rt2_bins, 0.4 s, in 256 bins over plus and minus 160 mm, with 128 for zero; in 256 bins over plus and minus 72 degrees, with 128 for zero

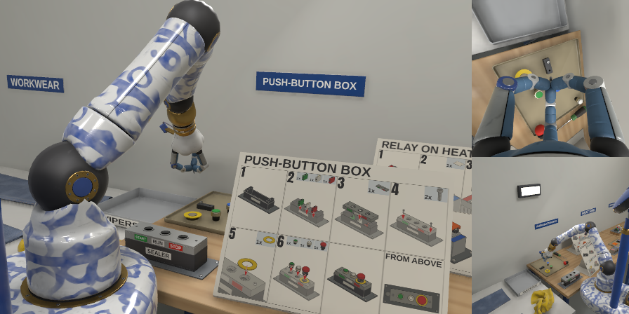R 656 35 144, 51 4 -86, 52 -81 27, 3, tips 0 -9 132, 9 5 132, -7 5 132. Base. Camera -470 -409 468, 94 26 -23, 28 -96 3

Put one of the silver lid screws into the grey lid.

0 66 146 146 127 120 135 255 128 128 128 128 128 128 128 128 128 128 128 128
